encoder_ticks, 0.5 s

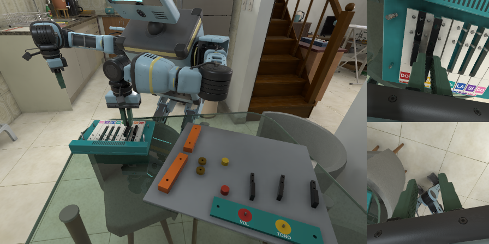R joints 138 74 -86 123 -79 101 78, 419 -352 136, -1 0 -100, -47 -88 0, 32. L joints 128 22 -87 105 -87 93 106, 473 51 77, -1 1 -100, 40 -92 -1, 10. Torso joints 268. Base. Camera 940 481 479, -77 -33 -55, -41 91 2
3613,2888,1066,3446,1154,3200,2940,32,3505,2300,1053,3240,1064,3110,3259,10,268,0,0,2048

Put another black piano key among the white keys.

3613,2888,1066,3446,1154,3199,2940,32,3494,2300,1049,3241,1052,3098,3261,7,268,0,0,2048
